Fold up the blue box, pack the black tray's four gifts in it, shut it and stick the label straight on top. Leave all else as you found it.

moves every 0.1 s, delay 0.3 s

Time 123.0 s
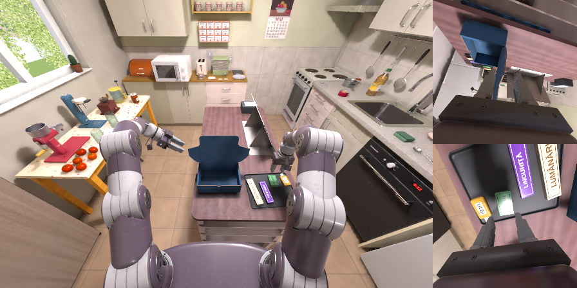C544 R589667369500600500400500501044e570568316 L459640388573568506492500600040e434574323

R523497500501494499500
R512501499
R503505499
R500504499
hold
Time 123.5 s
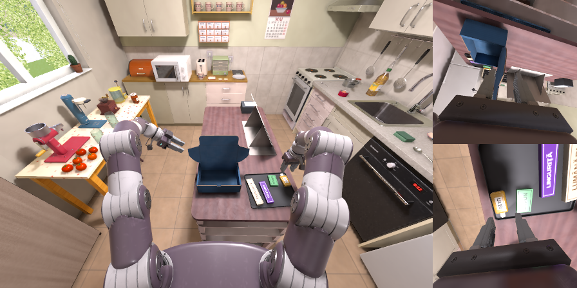C544 R603666369500600501401500490044e577570316 L459640388573568506492500600040e434574324

hold
R491498498500502500500
R482497498500504501500
R473496499499506501500
R469495499499507500500
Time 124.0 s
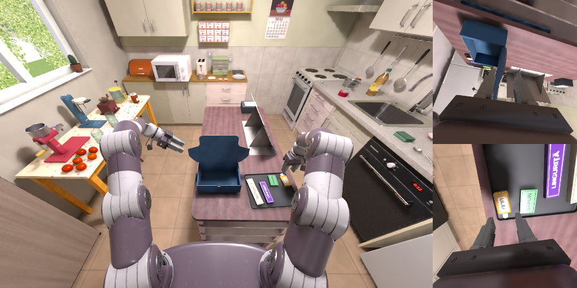C544 R604667369501600501401501489044e578571316 L459640388573568506492500600040e434574323

R471495499499507500500
R477496499500506501500
R487502498
R496506499
R500505499
